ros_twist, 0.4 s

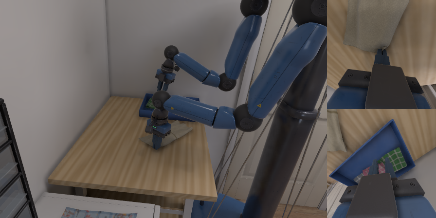R 458 -292 137, 17 -3 -99, 85 -51 16, 22. L 471 49 21, 4 -3 -100, -80 60 -5, 2. Base. Camera 480 828 583, -3 -90 -44, -100 0 6

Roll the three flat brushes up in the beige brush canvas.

right_twist: {linear: {x: 0.000, y: 0.000, z: 0.000}, angular: {x: 0.00, y: 0.00, z: 0.00}}
right_gripper: {position: 0.022}
left_twist: {linear: {x: 0.003, y: 0.012, z: -0.001}, angular: {x: 0.00, y: 0.00, z: 0.03}}
left_gripper: {position: 0.003}
cmd_vel: {linear: {x: 0.000, y: 0.000}, angular: {z: 0.000}}
